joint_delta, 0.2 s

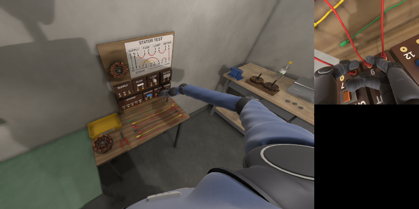R joints 48 50 -65 83 -27 -27 21, 987 -392 123, 70 12 -70, 20 91 36, 0, tips 0 -32 170, 15 6 175, -15 -25 119. Torso joints 934. Base. Head -20 45. Camera 134 -36 931, 66 -23 -72, -34 -94 0

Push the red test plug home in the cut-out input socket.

R493527507542490495511502t500499500i500506504m500500501 B500500500
